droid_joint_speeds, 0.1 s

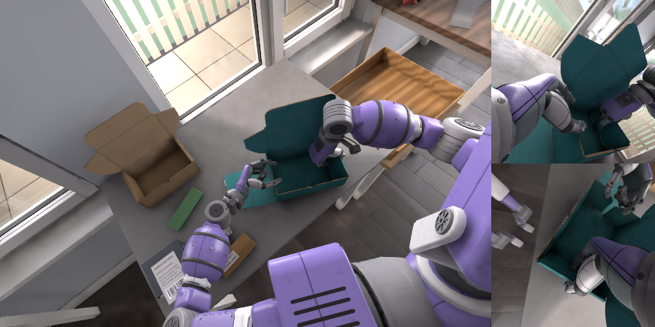R joints 87 19 -67 100 61 -102 -18, 440 -40 49, -1 -57 -82, 2 82 -57, 17, tips 16 24 123, 16 69 125, 6 44 66, -10 42 59. L joints 24 57 -20 106 139 -29 -13, 443 156 73, -3 -97 -24, -100 3 1, 29, tips 20 -16 125, 17 -77 126, 6 -44 73, -10 -40 65. Torso joints 387. Base. Camera 129 220 795, 46 2 -89, -23 -96 -14

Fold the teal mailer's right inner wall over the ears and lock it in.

[-0.09, 0.19, 0.17, 0.19, 0.10, 0.15, -0.05, 1.00, -0.002, 0.021, -0.005, 0.002, -0.036, -0.007, 0.000, 0.000, 0.000, 0.000, 0.000, 0.000, 0.00, 0.00, 0.00, 0.01, 0.00, 0.01, 0.00, 0.64, 0.000, 0.000, 0.000, 0.000, 0.000, 0.000, 0.000, 0.000, 0.000, 0.000, 0.000, 0.000, 0.000, 0.000, 0.000, 0.00]
